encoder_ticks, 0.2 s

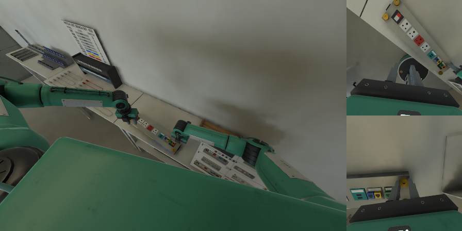R joints 45 9 -90 82 -133 78 92, 450 53 55, 0 -1 -100, -25 -97 1, 23. L joints 84 70 -116 120 71 -64 -113, 428 360 234, 0 -1 -100, 21 -98 0, 32. Torso joints 876. Base. Head 14 55. Camera 125 20 856, 55 14 -82, 24 -97 0
2565,2151,1024,2976,529,2940,3097,23,3003,2846,728,3419,2855,1318,763,32,876,0,0,2048,2208,2675

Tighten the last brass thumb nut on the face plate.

2532,2149,1071,2974,499,2966,3280,16,3003,2847,728,3420,2855,1318,764,32,876,0,0,2048,2208,2675
